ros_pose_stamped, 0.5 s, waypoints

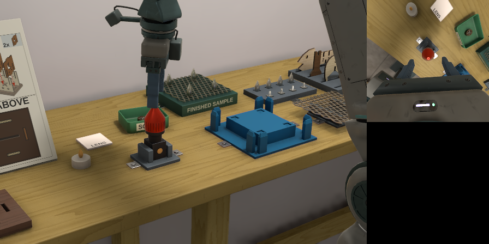R 547 127 147, 5 2 -100, 80 -61 3, 73. Camera -432 680 576, 78 -49 -40, -53 -85 1
pose: {position: {x: 0.5473, y: 0.1267, z: 0.1474}, orientation: {x: 0.896, y: 0.444, z: 0.027, w: 0.002}}
gripper: {position: 0.0727}

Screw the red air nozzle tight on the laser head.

pose: {position: {x: 0.5087, y: 0.1164, z: 0.2148}, orientation: {x: 0.885, y: 0.440, z: 0.151, w: 0.030}}
gripper: {position: 0.0777}
